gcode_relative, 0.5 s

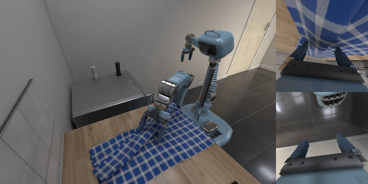R 425 -203 930, 0 0 -100, 0 100 0, 94. L -252 622 931, -26 57 -78, -89 -45 -3, 90. Camera -575 806 1405, 77 -33 -55, -41 -91 -4

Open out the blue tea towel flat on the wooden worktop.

T1 G91 G1 X0.2 Y-0.4 Z-0.2
T2 G91 G1 X-28.8 Y46.0 Z0.3 A4.0 B2.4 C-1.4 S90.3
